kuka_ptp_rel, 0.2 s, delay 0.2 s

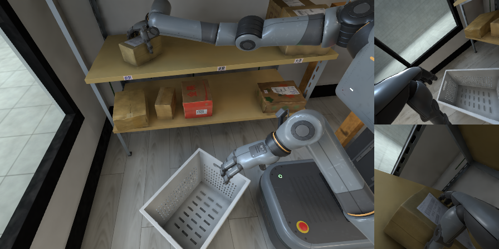R joints 65 39 -3 28 3 -53 34, 773 -593 784, 19 -17 -97, 71 -65 25, 96, tips 17 -16 120, 31 119 115, 6 115 119, -19 117 115. L joints 11 16 -49 130 -11 -102 51, 434 35 648, 0 0 -100, -100 0 0, 96, tips 17 13 122, 29 -106 123, 6 -107 125, -18 -107 121. Torso joints 388. Camera 589 321 1176, 0 -68 -73, -100 7 -7

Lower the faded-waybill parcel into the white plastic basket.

R: PTP_REL {A1 -0.16, A2 0.01, A3 0.08, A4 0.32, A5 -0.04, A6 -0.17, A7 0.01}
R: SET_thumb({thumb_x 0.0, thumb_y -1.6, thumb_z -1.6})
R: SET_index({index_x 0.2, index_y 2.8, index_z -1.2})
R: SET_middle({middle_x 0.0, middle_y 3.0, middle_z -0.9})
R: SET_ring({ring_x -0.2, ring_y 2.0, ring_z -2.1})
L: PTP_REL {A1 -0.04, A2 0.03, A3 0.00, A4 0.06, A5 -0.01, A6 0.01, A7 0.00}
